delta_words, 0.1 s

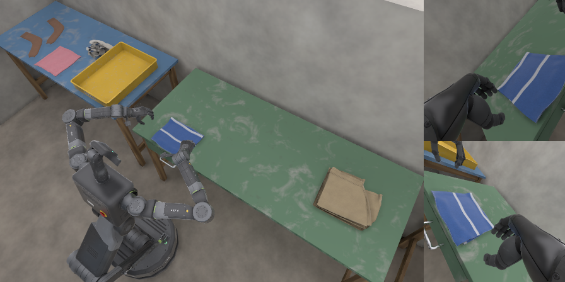R -237 1503 923, 2 98 21, 10 -21 97, 47, tips 15 15 125, 21 78 125, 4 78 126, -12 78 122, -27 80 109. L -496 1505 1163, 18 98 10, -86 21 -47, 47, tips 15 -15 124, 21 -78 125, 4 -78 125, -13 -78 122, -28 -80 109. Base. Camera 2458, -5 83 55, 100 6 0

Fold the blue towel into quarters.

R left 1 up 1 near 1 tipaway 0 open 1t500500500i500500500l500500500 L left 1 up 1 near 1 tipaway 0 close 1t500500499m500500500r499501501l501500500 B522493500
